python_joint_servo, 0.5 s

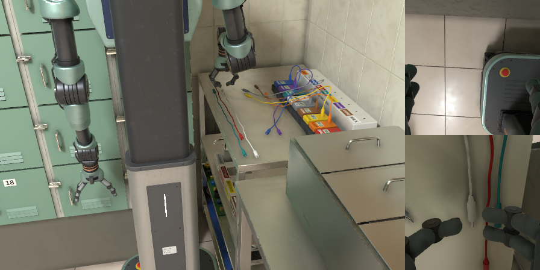R joints 11 15 82 17 -90 -92, 494 -326 915, 7 4 -100, 0 100 4, 21, tips 0 -20 130, 12 18 130, -12 19 131. L joints -6 2 33 -1 -18 91, 217 264 607, 15 3 -99, 0 -100 -3, 126, tips 0 75 145, 12 -74 147, -12 -74 147. Torso joints 907. Base. Camera -1204 36 1641, 86 -13 -49, -17 -99 -3
right.servo_j([0.194, 0.253, 1.437, 0.290, -1.567, -1.601])
right.gripper.move(0.021)
right.move_thumb(0.000, -0.020, 0.130)
right.move_index(0.012, 0.018, 0.130)
right.move_middle(-0.012, 0.019, 0.131)
left.servo_j([-0.105, 0.030, 0.567, -0.012, -0.310, 1.582])
left.gripper.move(0.126)
left.move_thumb(0.000, 0.075, 0.145)
left.move_index(0.012, -0.074, 0.147)
left.move_middle(-0.012, -0.074, 0.147)
torso.move(0.907)
base.move(0.000, 0.000, 0.000)

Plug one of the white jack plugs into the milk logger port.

right.servo_j([0.175, 0.254, 1.355, 0.323, -1.464, -1.621])
left.servo_j([-0.106, 0.030, 0.569, -0.013, -0.310, 1.583])
